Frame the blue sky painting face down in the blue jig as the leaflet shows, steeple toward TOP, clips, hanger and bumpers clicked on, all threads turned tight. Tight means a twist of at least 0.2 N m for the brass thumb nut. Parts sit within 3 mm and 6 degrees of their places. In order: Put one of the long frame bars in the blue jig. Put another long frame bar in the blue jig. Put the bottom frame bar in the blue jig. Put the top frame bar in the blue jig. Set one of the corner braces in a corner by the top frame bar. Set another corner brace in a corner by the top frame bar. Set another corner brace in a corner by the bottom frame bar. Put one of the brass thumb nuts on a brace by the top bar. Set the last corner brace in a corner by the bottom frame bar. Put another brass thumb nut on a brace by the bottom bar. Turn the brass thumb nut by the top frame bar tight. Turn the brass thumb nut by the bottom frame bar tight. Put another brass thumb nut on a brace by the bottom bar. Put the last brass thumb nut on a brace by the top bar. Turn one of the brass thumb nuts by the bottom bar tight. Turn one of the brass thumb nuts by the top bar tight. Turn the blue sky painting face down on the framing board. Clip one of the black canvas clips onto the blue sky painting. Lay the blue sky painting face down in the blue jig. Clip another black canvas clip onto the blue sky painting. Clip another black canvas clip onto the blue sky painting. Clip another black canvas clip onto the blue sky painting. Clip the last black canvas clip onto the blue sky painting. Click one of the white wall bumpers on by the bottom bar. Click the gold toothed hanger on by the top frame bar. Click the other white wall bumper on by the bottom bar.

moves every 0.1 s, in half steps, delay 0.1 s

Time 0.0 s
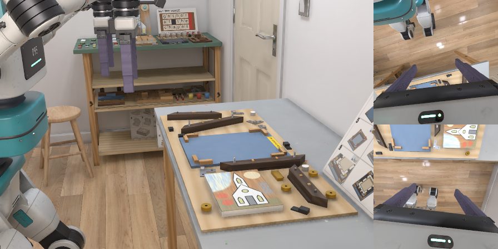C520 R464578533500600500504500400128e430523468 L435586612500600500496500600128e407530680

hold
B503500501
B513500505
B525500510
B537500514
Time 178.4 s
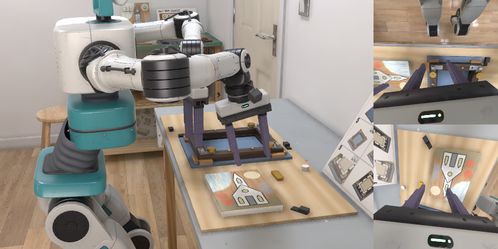C520 R542626519520598508404521482070e492553448 L504628559500600500467500594070e502555634

R478498448504434496500 L516498466491500492500
R471496438507418493500 L529492436484502485500
R469496437506414494500 L544488412478504476500
R468496435506412494500 L551488399474504472500
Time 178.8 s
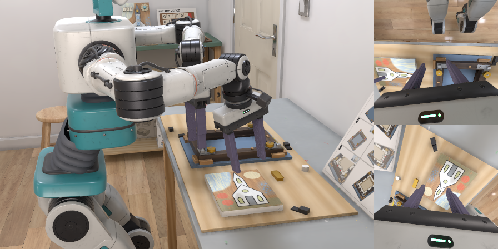C520 R538626509517597518420525446070e477560440 L508628551506600493468509594070e502558631

R466498434507412496500e440538490 L552490395470504471500
R467500437507414498500e462530494 L545498407474504475500
R469508442507418498500 L530518440483502483500
R474520452506434500500 L515532470491500492500
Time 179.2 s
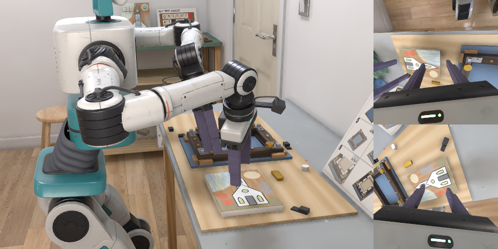C520 R531625495504595532469531410070e463569437 L518626529525593474475532591070e501560622

R485532472501464501500 L504532490
R496534490 L501522499
R499528499
R500518500499500499500
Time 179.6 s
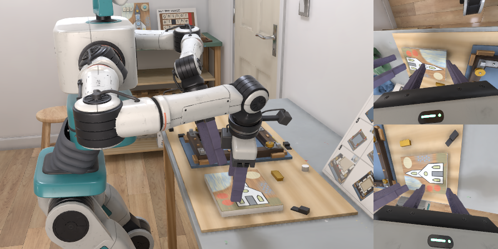C520 R527631489493594534498534406070e462569437 L520632526528591471476536590070e501563620

hold
hold
hold
hold
hold
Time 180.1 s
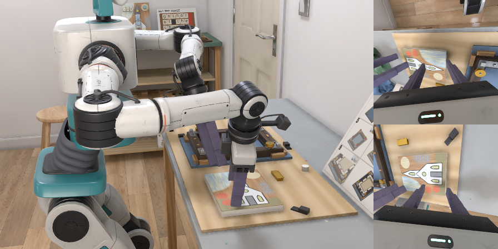C520 R527633489494594534498534406070e462569437 L520632526528591470476536590070e501563620

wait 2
R501508499 L501510501
R501518499 L503518503499500501500
R501526501 L501524501
R501528501 L500528500
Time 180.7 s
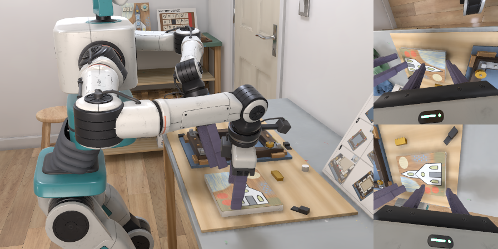C520 R527636489494594534498534406070e462569437 L521635526528591470476537590070e501564621

R501526499 L499528499
R500520500 L500522500
R500512503 L500510497
R499504507 L500504494
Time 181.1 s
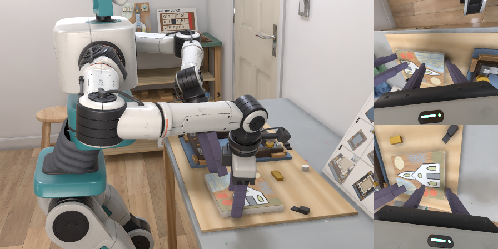C520 R527641489494594534498534406070e463568437 L520640526528591470476537590070e501567621

R499500507 L500500492
R499500507 L501500493
L501500496
hold
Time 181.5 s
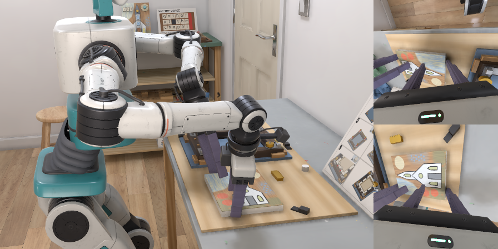C520 R527641490494594533498533406071e463568437 L521640525527591470476537590070e501568619

L500500497499500499500
hold
hold
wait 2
R500486503 L500486497e500502503
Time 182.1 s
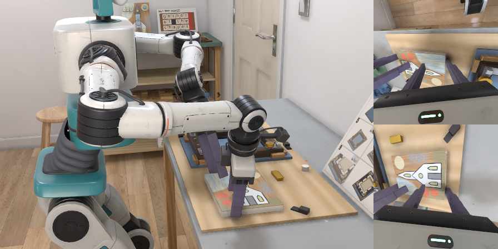C520 R527641490494594533498533406071e463568437 L521640525528591470476537590070e501567619

R500472503 L500472497
R500460503 L500460497
R501450504 L503450497
R504440504 L506440497
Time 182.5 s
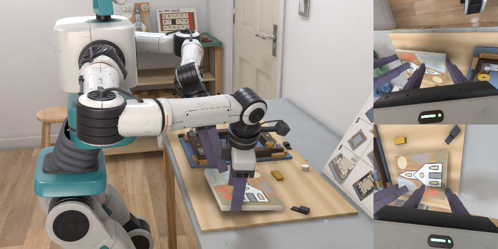C520 R527636490494594533498533406071e463568437 L521635525528591470476536590070e501566619

R506434506 L507432498
R507430504 L508428497
R507430504 L508430497
R506434506 L507432498
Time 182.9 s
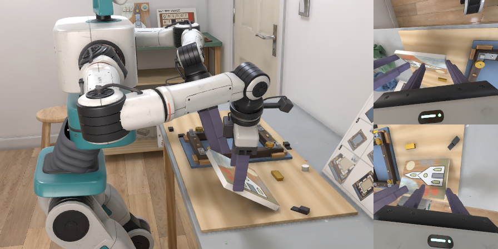C520 R529622490494594533498533406071e465567437 L522622525528591471476536590070e501559620

R504440504 L507438498
R504454504 L506452497
R501470504 L501470496
R490486504 L491486497
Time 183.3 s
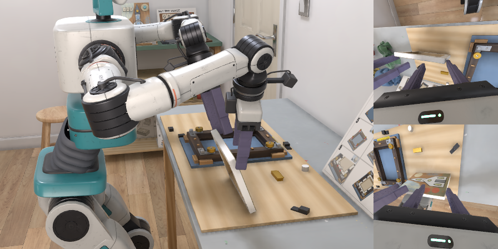C520 R530610490494594533498533406071e468564438 L523609525528591471476536590070e501553620

R479496505 L480494497
R473500505 L476498499
R472500506 L473498499
R472500506 L473500499
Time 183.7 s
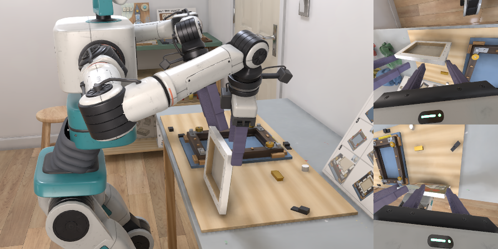C520 R527608491494594533498533406071e465566437 L520608525528591470476536590070e500552620

R470500505e482520499 L472498500
R470500505 L472498500
R470500505 L473498499
R473500505 L476498499
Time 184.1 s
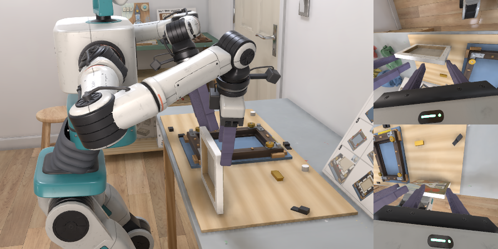C520 R521609491495594533498533406071e461569437 L514608526528591470476536590070e500551621

R479502505 L480500497
R487506504 L489504497
R499508504 L497508497
R514506505 L514506500
